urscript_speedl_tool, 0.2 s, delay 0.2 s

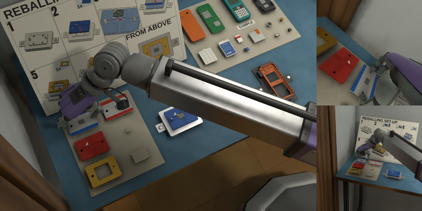R -165 916 373, 1 100 0, -90 1 -44, 33, tips 15 10 114, 15 85 115, 7 32 77, -8 29 69, -16 30 60. Base. Camera 931, 3 91 42, 100 -4 0

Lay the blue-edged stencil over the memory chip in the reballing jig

speedl(in_tool([0.005, -0.003, -0.049, 0.00, 0.00, 0.00]), a=5)
rq_move(204)
set_thumb([-0.004, -0.006, 0.000])
set_index([-0.003, 0.009, 0.000])
set_middle([0.000, 0.002, -0.007])
set_ring([0.000, 0.004, -0.005])
set_little([-0.003, -0.001, -0.008])
set_base([0.000, 0.000, 0.00])
